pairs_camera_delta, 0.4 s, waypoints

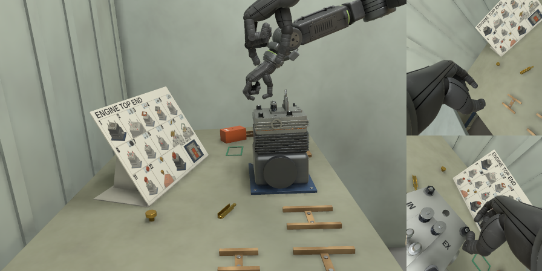R 168 -107 1089, 8 96 27, -99 11 -9, 12, tips 14 22 90, 14 57 92, 6 36 62, -8 33 55, -18 33 50. L 106 -128 589, 8 96 27, 90 5 -43, 14, tips 12 -21 104, 13 -59 106, 5 -37 62, -8 -33 55, -18 -33 50. Base. Camera 1184, -8 -96 -27

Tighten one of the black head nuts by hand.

R: position x=+0 y=+7 z=+2 rotation rx=-2.5 ry=-27.6 rz=-8.0 grip=+1 thumb thumb_x=+0 thumb_y=+1 thumb_z=+0 index index_x=+0 index_y=+0 index_z=+0 middle middle_x=+0 middle_y=+0 middle_z=-1 little little_x=+0 little_y=+0 little_z=+0 | L: position x=+0 y=+0 z=+0 grip=+1 thumb thumb_x=+0 thumb_y=+0 thumb_z=+0 index index_x=-1 index_y=+0 index_z=+0 middle middle_x=+0 middle_y=+0 middle_z=+0 ring ring_x=+0 ring_y=+0 ring_z=+0 little little_x=+0 little_y=+0 little_z=-1
